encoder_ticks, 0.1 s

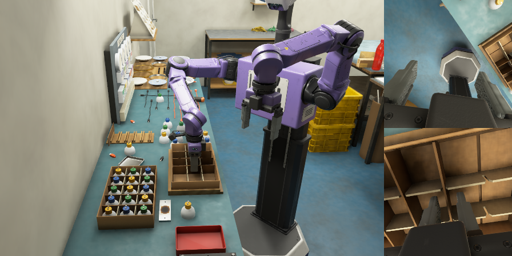R joints 100 24 66 93 -58 -83 -50, 502 -68 47, 0 0 -100, 66 75 0, 29. L joints 156 15 17 81 8 -96 43, 536 243 338, 0 0 -100, 0 -100 0, 94. Torso joints 737. Base. Camera 1312 730 778, -63 -64 -44, -71 70 1
3186,2326,2796,3106,1393,1108,1478,29,3827,2220,2240,2974,2143,961,2535,94,737,0,0,2048

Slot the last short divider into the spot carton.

3248,2350,2807,3130,1461,1059,1488,29,3828,2220,2240,2975,2143,962,2535,94,737,0,0,2048
